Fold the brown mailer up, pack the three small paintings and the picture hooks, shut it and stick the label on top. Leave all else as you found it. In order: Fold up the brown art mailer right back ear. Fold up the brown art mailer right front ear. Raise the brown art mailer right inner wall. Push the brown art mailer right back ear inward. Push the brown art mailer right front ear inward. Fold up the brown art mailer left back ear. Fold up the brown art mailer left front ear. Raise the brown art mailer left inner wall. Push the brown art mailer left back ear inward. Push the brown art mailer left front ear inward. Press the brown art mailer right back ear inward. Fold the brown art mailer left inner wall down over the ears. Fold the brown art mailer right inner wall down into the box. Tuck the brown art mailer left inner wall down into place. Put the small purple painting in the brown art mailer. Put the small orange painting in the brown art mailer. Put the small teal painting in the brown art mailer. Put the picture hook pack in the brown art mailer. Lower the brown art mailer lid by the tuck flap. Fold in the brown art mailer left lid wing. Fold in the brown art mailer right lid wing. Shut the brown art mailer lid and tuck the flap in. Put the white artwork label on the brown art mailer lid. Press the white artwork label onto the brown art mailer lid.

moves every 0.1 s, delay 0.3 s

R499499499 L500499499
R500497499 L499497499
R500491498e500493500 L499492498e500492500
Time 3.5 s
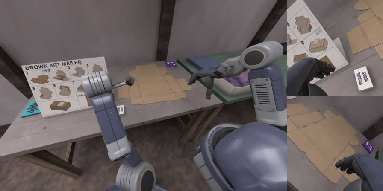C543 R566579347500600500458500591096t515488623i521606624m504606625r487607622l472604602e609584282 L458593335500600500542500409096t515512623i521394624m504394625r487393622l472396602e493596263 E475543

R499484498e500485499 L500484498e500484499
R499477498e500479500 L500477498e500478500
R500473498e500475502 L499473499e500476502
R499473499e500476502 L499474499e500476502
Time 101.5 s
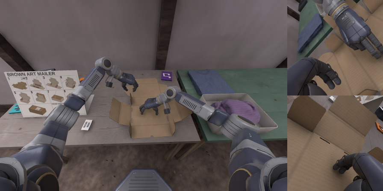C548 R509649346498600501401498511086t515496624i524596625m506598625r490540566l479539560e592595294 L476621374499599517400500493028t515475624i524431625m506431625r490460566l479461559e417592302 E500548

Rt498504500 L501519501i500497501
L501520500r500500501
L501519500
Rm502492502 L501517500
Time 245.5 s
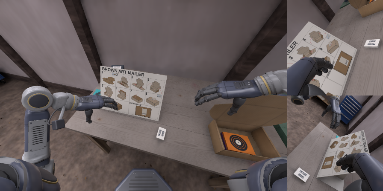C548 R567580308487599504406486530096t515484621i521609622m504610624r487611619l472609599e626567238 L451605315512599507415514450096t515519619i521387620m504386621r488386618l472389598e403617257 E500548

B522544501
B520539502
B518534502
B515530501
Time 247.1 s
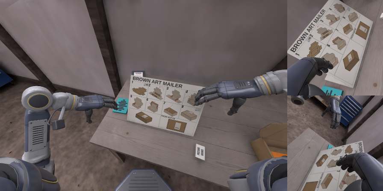C548 R566580308487599504406486530096t515484621i521609622m504610624r487611619l472609599e626567238 L451605315512599507415514450096t515519619i521387620m504386621r488386618l472389598e402617257 E500548

hold
hold
hold
Le488492495
Le477483489
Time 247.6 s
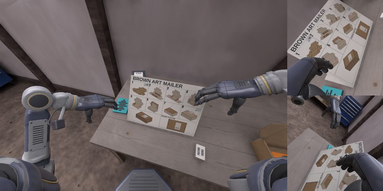C548 R566580308487599504406486530096t515484621i521609622m504610624r487611619l472609599e626567238 L451605315512599507415514450096t515519619i521387620m504386621r488386618l472389598e403617257 E500548

Le473479487
Le474477488
Le474474488
Le476473488
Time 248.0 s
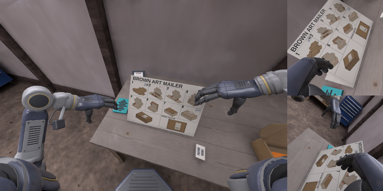C548 R566580308487599504406486530096t515484621i521609622m504610624r487611619l472609599e626567238 L451605315512599507415513450096t515519619i521387620m504386621r488386618l472389598e398613255 E500548

Le485481492
hold
hold
hold
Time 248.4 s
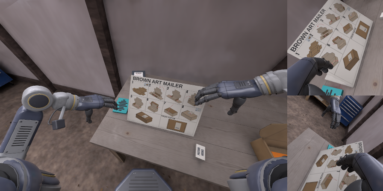C548 R567580308487599504406486530096t515484621i521609622m504610624r487611619l472609599e626567238 L451605315512599507415513450096t515519619i521387620m504386621r488386618l472389598e387602249 E500548

L496503505499506500500
L492507512498513501500
L487512521497522502500
L482516529495530503500
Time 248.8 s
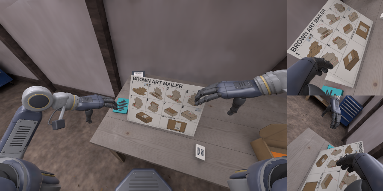C548 R567580308487599504406486530096t515484621i521609622m504610624r487611619l472609599e626567238 L451605315512599506414514451096t515519619i521387620m504386621r488386618l472389598e385601248 E500548

L481519535494534503500
L484519538495533502500e509473557
L492517542497524501500e516475555
L501514545499515501500e523480551
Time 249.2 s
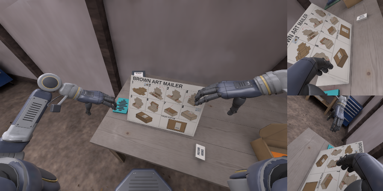C548 R567580308487599504406486530096t515484621i521609622m504610624r487611619l472609599e626567238 L445611326509599496402508485096t515519619i521387620m504386621r488386618l472389598e385596261 E500548

L508513547500508501500e529483547
L513513549e533484543
L515515545e535487538
L515519538e535491531
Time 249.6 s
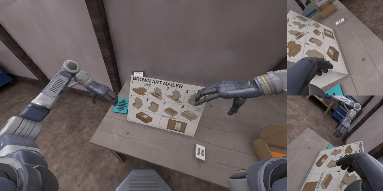C548 R567580308487599504406486530096t515484621i521609622m504610624r487611619l472609599e626566238 L442618344505599488402507517096t515519619i521387620m504386621r488386618l472389598e391586284 E500548

L513523525e529497521
L511527512e520504511
L507523503
L504516499
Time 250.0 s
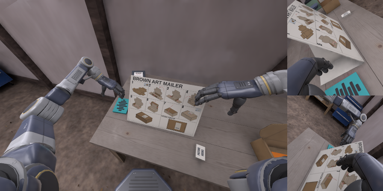C548 R566580308487599504406486530096t515484621i521609622m504610624r487611619l472609599e626567238 L449626362505599488402507518096t515519619i521387620m504386621r488386618l472389598e406580301 E500548

L502507498
hold
hold
L502504498
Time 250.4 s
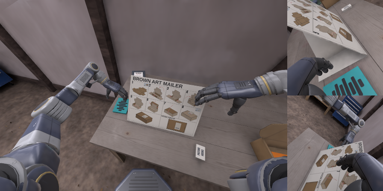C548 R566580308487599504406486530096t515484621i521609622m504610624r487611619l472609599e626567238 L452634364505599489402507518096t515519619i521387620m504386621r488386618l472389598e412582304 E500548

L506510498
L510516498
L513520498
L513522497
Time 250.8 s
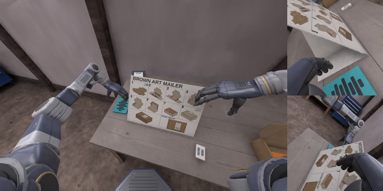C548 R566580308487599504406486530096t515484621i521609622m504610624r487611619l472609599e626567238 L453636364505599489402507518096t515519619i521387620m504386621r488386618l472389598e412583303 E500548

L512520497500501500500
L509517497
L507514497500500500500
L503510498
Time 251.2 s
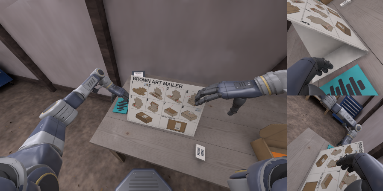C548 R566580308487599504406486530096t515484621i521609622m504610624r487611619l472609599e626567238 L458645363505599489402507518096t515519619i521387620m504386621r488386618l472389598e415587304 E500548

L502507498
hold
hold
hold
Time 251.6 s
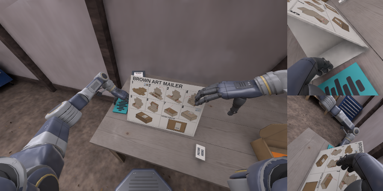C548 R566580308487599504406486530096t515484621i521609622m504610624r487611619l472609599e626567238 L461651363504599488402507518096t515519619i521387620m504386621r488386618l472389598e419589304 E500548

Li500512504m500511502r500512504
Li501512504m500512502r499512504
Li502512504m499512502r499512503
Li501512502m499510501r500512502
Li500512502m499509502r500512502
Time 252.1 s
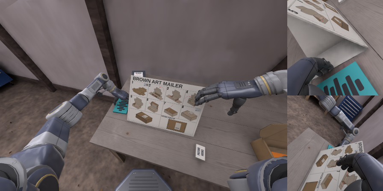C548 R566580308487599504406486530096t515484621i521609622m504610624r487611619l472609599e626567238 L461651363504599488402506518096t515519619i521393622m504392622r488392620l472389598e419590304 E500548

Li500512501m500508501r500510501
Li500512501m500508502r500507500
Li500512500m500508501r500505499
Li500512500m501508501r500505499
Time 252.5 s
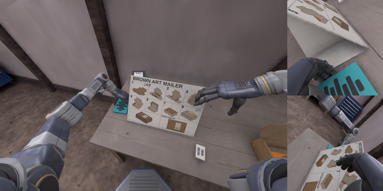C548 R566580308487599504406486530096t515484621i521609622m504610624r487611619l472609599e626567238 L461651363504599488402507518096t515520619i522407626m503404624r487407623l472389598e419590304 E500548

Li500512500m501509501r501506499
Li500512500m501509501r501506499
Li499512500m500509501r501507499
L498501499i499511500m500507500r500507499
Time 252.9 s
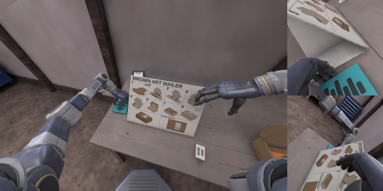C548 R566580308487599504406486530096t515484621i521609622m504610624r487611619l472609599e626567238 L462651363505599489402507518096t516523618i522412626m503410625r487412622l472389598e419590304 E500548

L498498499
L497492499
L494480499r500500501
L490469497m500506500r500499501e484488498
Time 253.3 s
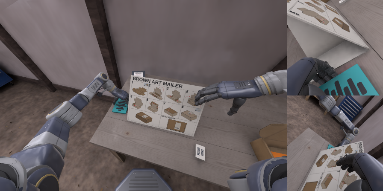C548 R566580308487599504406486530096t515484621i521609622m504610624r487611619l472609599e626567238 L462650363505599489402507518096t517524617i522414626m504413626r488414621l472389598e419590304 E500548

L484462490m500507500
L479459480
L479465467m500508500r499502500
L481473455e463507466
